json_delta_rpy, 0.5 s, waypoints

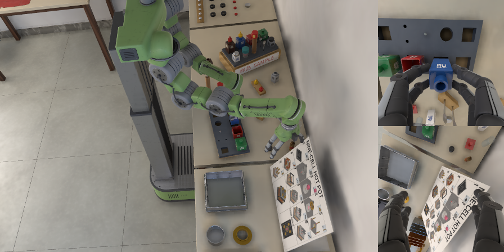R 538 -463 332, 0 0 -100, 90 44 0, 126, tips 18 -74 147, 18 74 147, -18 74 147, -18 -74 147. L 360 -114 108, 0 -1 -100, -13 99 0, 38, tips 18 27 146, 18 -27 146, -18 -27 146, -18 27 146. Base. Camera 268 -1223 1612, -8 57 -82, 99 -2 -11

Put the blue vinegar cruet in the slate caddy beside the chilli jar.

{"right": {"position": {"x": -0.5, "y": 0.3, "z": 0.3}}, "left": {"position": {"x": -0.9, "y": -0.6, "z": -2.7}, "rotation": {"roll": -0.1, "pitch": 0.0, "yaw": 0.1}, "grip": 0.18, "thumb": {"thumb_x": 0.0, "thumb_y": -18.9, "thumb_z": -5.8}, "index": {"index_x": 0.0, "index_y": 27.3, "index_z": -9.7}, "middle": {"middle_x": 0.0, "middle_y": 27.1, "middle_z": -9.7}, "ring": {"ring_x": 0.0, "ring_y": -26.0, "ring_z": -9.5}}, "base": {"forward": -0.2, "left": -0.1, "turn_left": 0.0}}
